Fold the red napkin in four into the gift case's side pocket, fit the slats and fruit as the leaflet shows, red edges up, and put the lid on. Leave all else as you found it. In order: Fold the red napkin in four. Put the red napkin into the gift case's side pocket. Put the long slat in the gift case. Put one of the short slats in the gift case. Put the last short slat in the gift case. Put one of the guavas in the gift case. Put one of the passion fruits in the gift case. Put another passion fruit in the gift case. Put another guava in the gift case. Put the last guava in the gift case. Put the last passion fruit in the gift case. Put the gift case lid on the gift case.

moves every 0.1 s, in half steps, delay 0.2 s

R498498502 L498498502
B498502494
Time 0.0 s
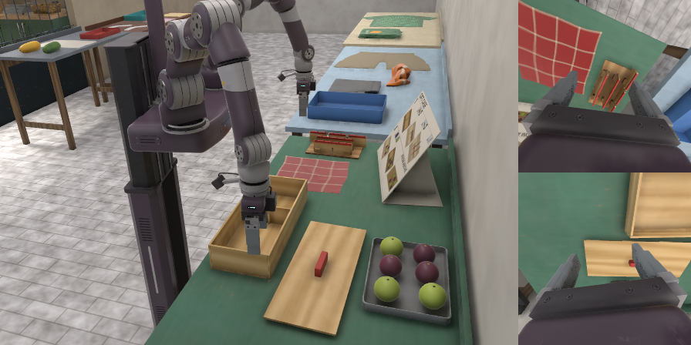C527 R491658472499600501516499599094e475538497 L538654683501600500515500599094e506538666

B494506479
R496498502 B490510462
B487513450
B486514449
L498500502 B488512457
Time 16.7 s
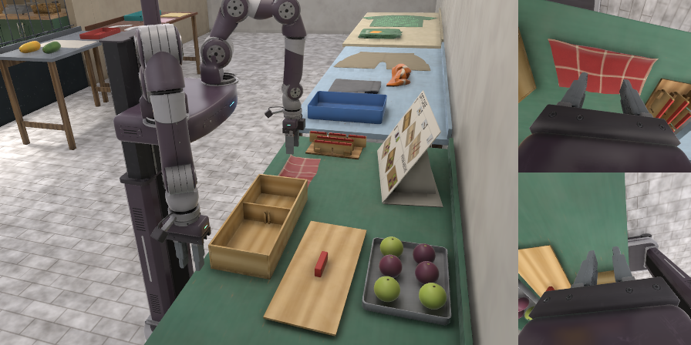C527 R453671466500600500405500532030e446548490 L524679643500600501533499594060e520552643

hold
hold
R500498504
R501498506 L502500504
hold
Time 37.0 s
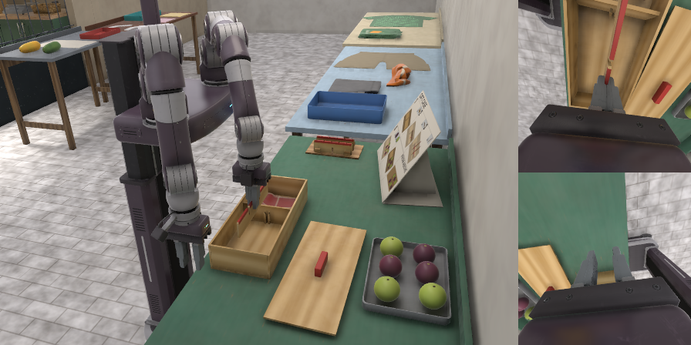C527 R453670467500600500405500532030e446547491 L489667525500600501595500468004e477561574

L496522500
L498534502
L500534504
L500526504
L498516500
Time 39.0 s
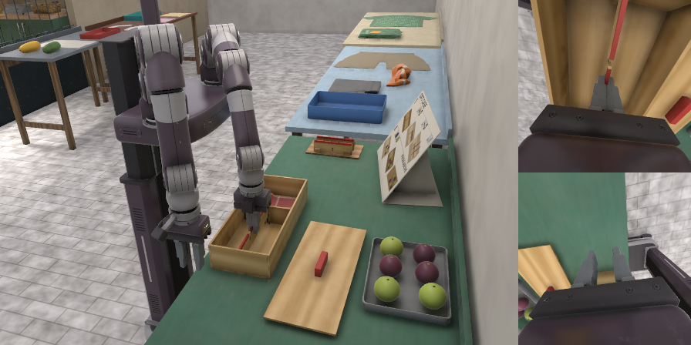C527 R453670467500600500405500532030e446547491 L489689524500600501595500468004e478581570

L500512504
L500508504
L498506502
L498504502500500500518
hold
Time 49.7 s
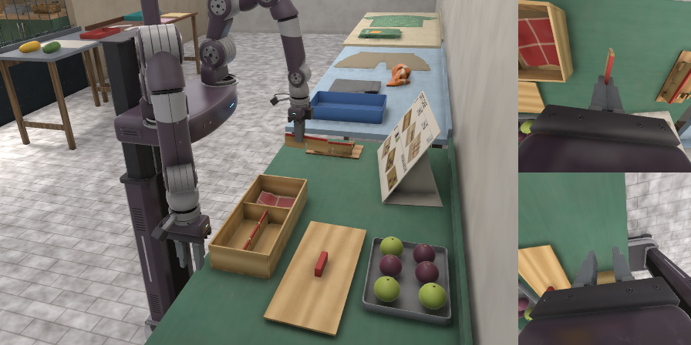C527 R453670467500600500405500532030e446548490 L526659615501600502544498590004e504536622

L449498405
L451498406496504502500
L451500406496504500500
L450500408498504502500
L451498406498504502500
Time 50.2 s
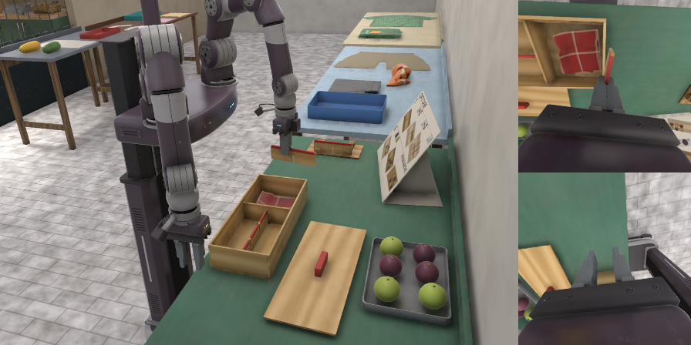C527 R453670467500600500405500532030e446548490 L513659589501600501547499588004e494537605

L451500406498504502500
L451500406
L451500406498504502500
L451504406
L452520408498504500500
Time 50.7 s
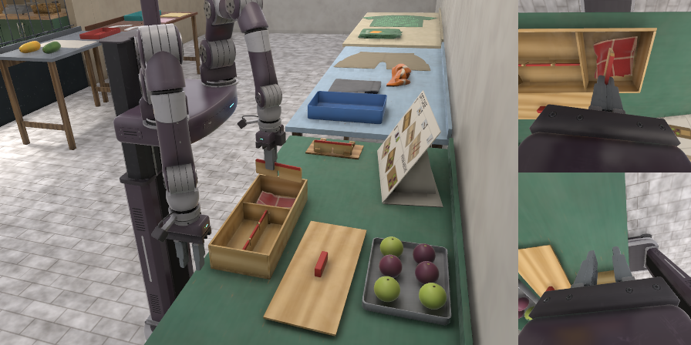C527 R453670467500600500405500532030e446547490 L500659564500600501549499587004e484542592

L452534410
L460540425
L472536446496502502500
L484524468
L492512485
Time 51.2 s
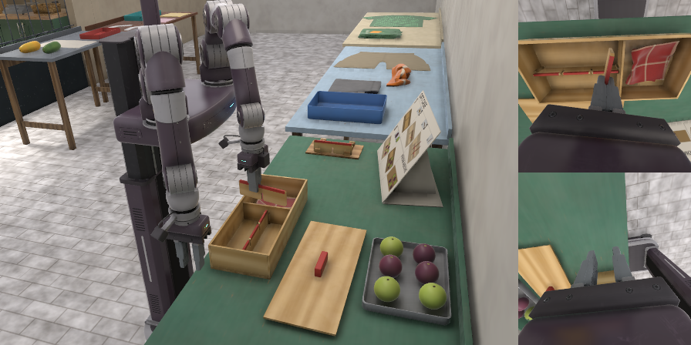C527 R453670467500600500405500532030e446547490 L489667541500600502552498586004e477554579

L495506493
L495504493
hold
hold
hold
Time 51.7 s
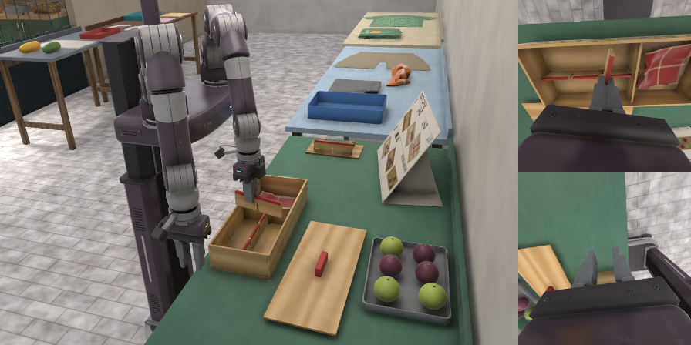C527 R453670467500600500405500532030e446547490 L487670537500600500552500585004e477557578

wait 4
L500498504
hold
hold
hold
L498500502
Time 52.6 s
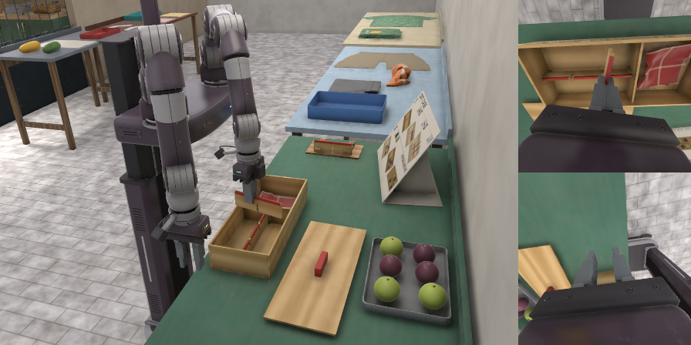C527 R453670467500600500405500532030e446547490 L487670537500600500552500585004e477557578

L498504502
L500514502
L500520504
L498522504500498498500
L498520502500494498500
L496518500500484500500
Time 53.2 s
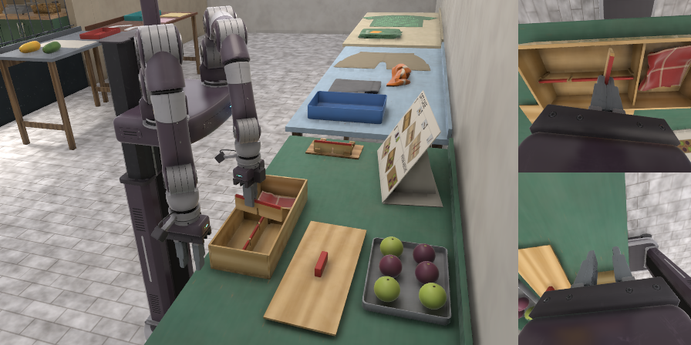C527 R453670467500600500405500532030e446547490 L487674537500600500552500586004e477560576

L496514498500476500500
L496512496498474500500
L498510498498476500500
L498512502500486500500
L498512502
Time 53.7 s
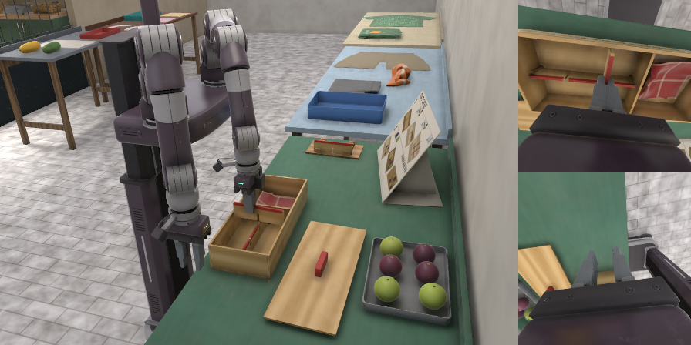C527 R453670467500600500405500532030e446547490 L486678536500600501534500594004e477564575

L500514502
L500518502
L500524502
L498530502
L498534504
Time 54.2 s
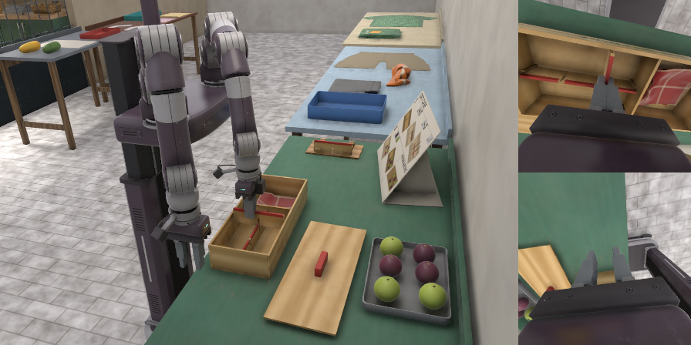C527 R453670467500600500405500532030e446547490 L486684536500600501532499595004e477569574

L500532504
L500524502
L500518502
L498514504
L498508504
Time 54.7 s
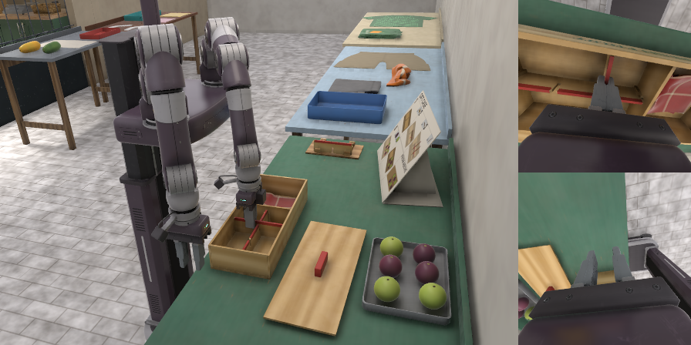C527 R453670467500600500405500532030e446547490 L486692536500600501532499595004e477576572

L500506502
L500504502500498500518
hold
hold
hold
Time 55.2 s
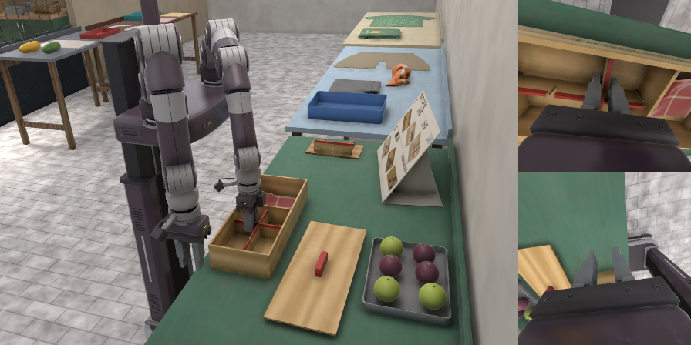C527 R453670467500600500405500532030e446548490 L486693536500600501532499595022e477578572

hold
hold
L500470502
L500438502
L500414504
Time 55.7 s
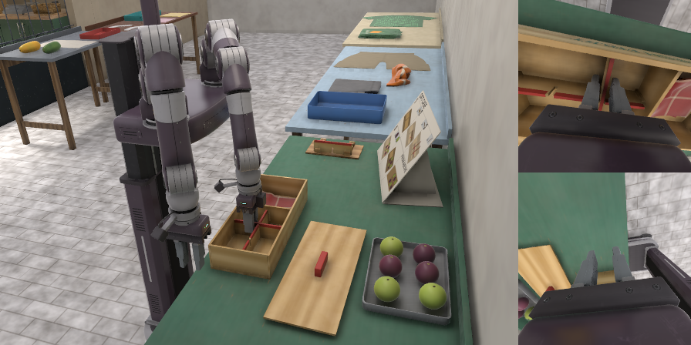C527 R453670467500600500405500532030e446547490 L486691536500600501532499595022e477576573

L504406515
L519424544
L533456576
Re500502496 L543480596e529460548
L546492604502502500503
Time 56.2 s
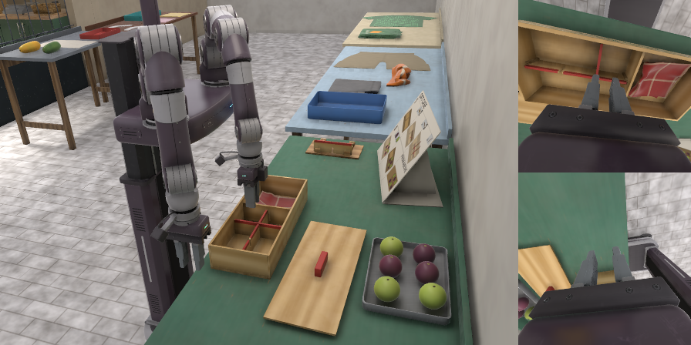C527 R453670467500600500405500532030e446547490 L490672544500600500532500595022e480556580

L546498606
L544500604
L545500602
L544500604
L546500606
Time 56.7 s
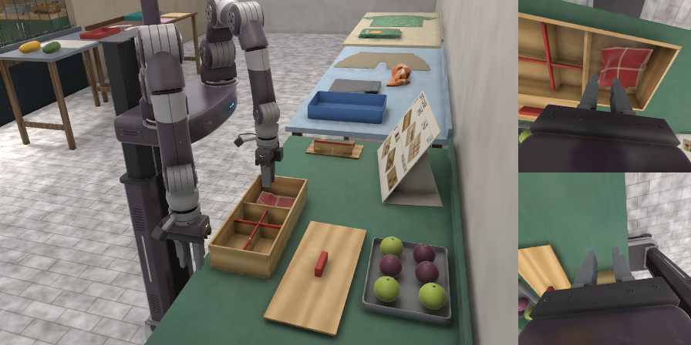C527 R453670467500600500405500532030e446547490 L503672571500600500533500595025e490550593

L546500604
L546500604500502498500
L546498604
L544498604
L545500602502500500503
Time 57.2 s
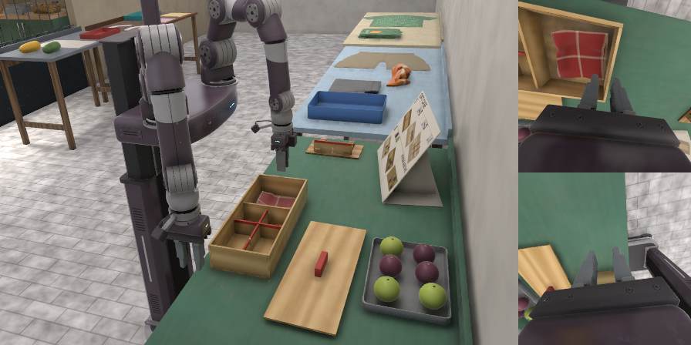C527 R453670467500600500405500532030e446547490 L515672598500600499534500594025e503547608

L547500600
L547498602
L547498602e529502584
L549498600500502500500e523504583
L549498602
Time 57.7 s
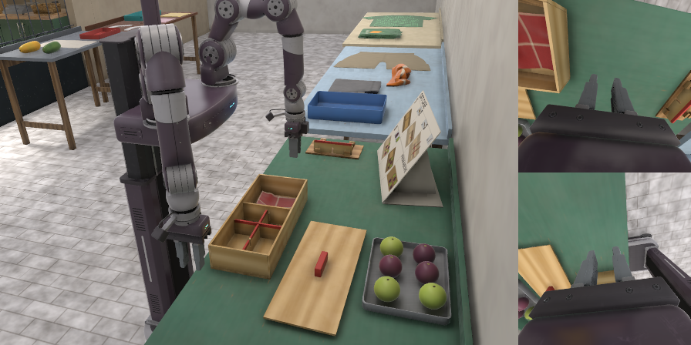C527 R453670467500600500405500532030e446548490 L527672624500600500534500594028e515546628

L546498604
L546500604
L548500604
L548500604
L546500604502500500503
